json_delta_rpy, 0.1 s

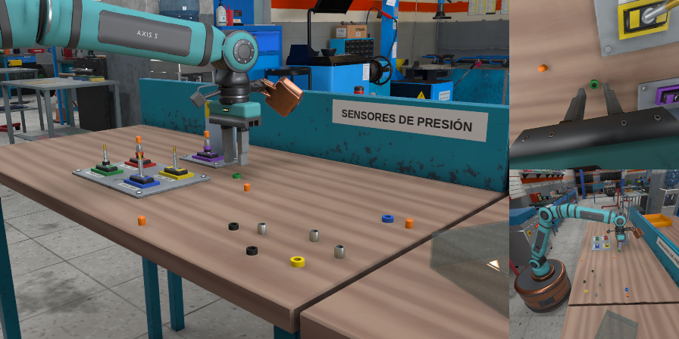R 914 148 43, 0 0 -100, -40 92 0, 32. Camera 543 -873 296, 36 90 -25, 92 -38 -2

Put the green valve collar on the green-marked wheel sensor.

{"arm": {"position": {"x": 0.0, "y": 0.0, "z": -4.0}}}
